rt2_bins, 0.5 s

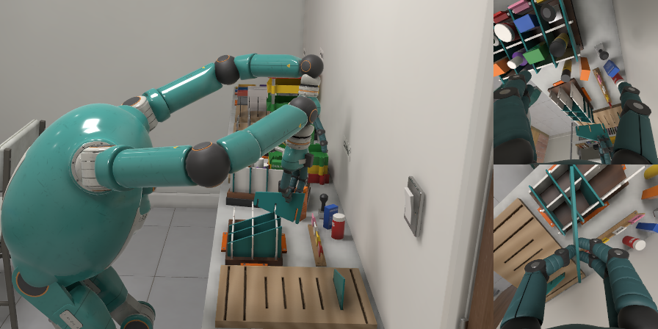R 545 -171 168, -7 15 -99, 55 83 8, 0, tips 0 -6 144, 12 9 146, -12 9 146. L 599 166 204, -8 -15 -98, 86 -51 1, 126, tips 0 75 145, 12 -74 147, -12 -74 146. Base. Camera 437 -1618 754, 0 94 -33, 100 1 2

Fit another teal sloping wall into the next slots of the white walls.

0 105 201 133 134 134 197 255 128 128 128 128 128 128 128 128 128 128 128 128 128 128 128 0 128 128 128 128 128 128 128 128 128 128 128 128
